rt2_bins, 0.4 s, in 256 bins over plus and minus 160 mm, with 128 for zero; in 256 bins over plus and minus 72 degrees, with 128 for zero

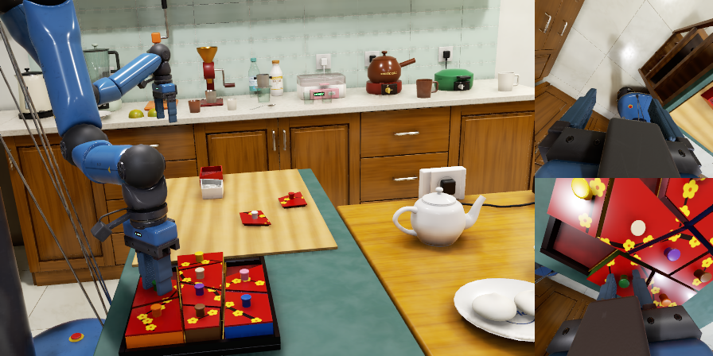R 83 -653 61, 0 0 -100, 26 -97 0, 31. L 555 298 167, 0 0 -100, 0 -100 0, 94. Base. Camera -232 -1492 531, 53 79 -31, 82 -57 -5

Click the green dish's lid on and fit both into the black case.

0 130 129 135 128 128 128 163 128 128 128 128 128 128 0 128 128 128
